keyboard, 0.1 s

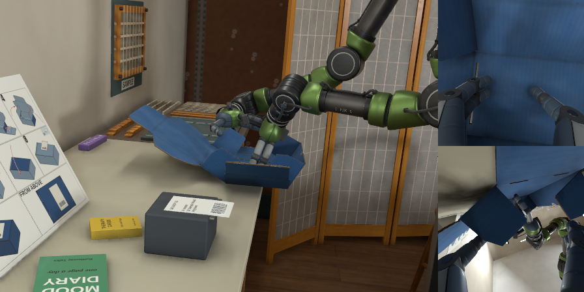R 67 325 1497, 12 14 -98, 99 -14 10, 121, tips 0 -46 145, 12 92 137, -12 92 137. L 111 387 1327, -35 94 -1, 9 5 99, 64, tips 0 41 145, 12 -40 147, -12 -40 146. Base. Camera 1209, 1 24 97, 100 -6 0

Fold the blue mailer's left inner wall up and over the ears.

R> d6 r2 k1 x1 L> z10
